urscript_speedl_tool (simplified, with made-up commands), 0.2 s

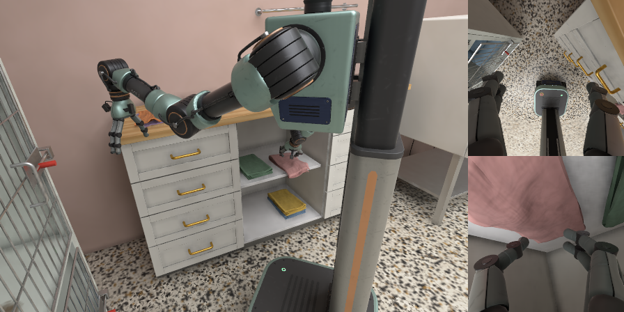R 274 695 1399, -5 77 64, -98 -17 12, 54, tips 0 -36 145, 12 35 146, -12 35 146. L -379 340 862, 0 100 0, 40 0 92, 126, tips 0 75 145, 12 -74 147, -12 -74 147. Camera 1249, -3 44 90, 100 7 0

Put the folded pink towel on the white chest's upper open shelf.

right: speedl(in_tool([0.017, 0.011, 0.078, -0.01, -0.05, -0.28]), a=5)
right: rq_move(144)
right: set_thumb([0.000, 0.000, 0.000])
right: set_index([0.000, 0.000, 0.000])
right: set_middle([0.000, 0.000, 0.000])
left: speedl(in_tool([0.000, 0.000, 0.000, 0.00, 0.00, 0.00]), a=5)
left: rq_move(0)
left: set_thumb([0.000, 0.000, 0.000])
left: set_index([0.000, 0.000, 0.000])
left: set_middle([0.000, 0.000, 0.000])
